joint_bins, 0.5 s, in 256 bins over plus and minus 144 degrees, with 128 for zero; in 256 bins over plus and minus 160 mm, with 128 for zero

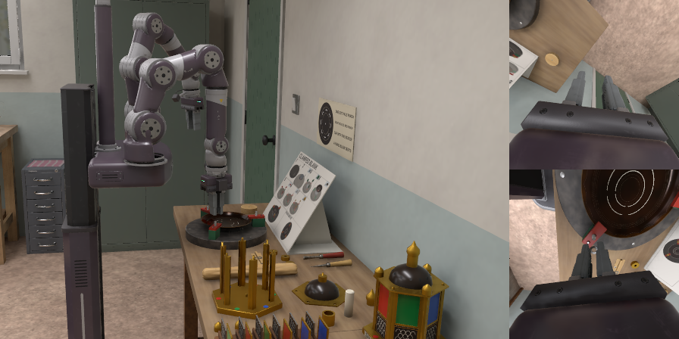R joints -16 15 46 118 -2 0 87, 289 -123 946, 1 0 -100, 94 35 1, 14. L joints 41 -9 19 125 1 40 -12, 268 364 1159, 8 5 -100, -48 87 1, 34. Torso joints 816. Base. Camera 22 -1826 1470, 22 95 -22, 98 -22 3

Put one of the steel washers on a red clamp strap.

127 133 125 129 130 125 127 1 128 127 130 127 128 128 128 91 129 128 128 128
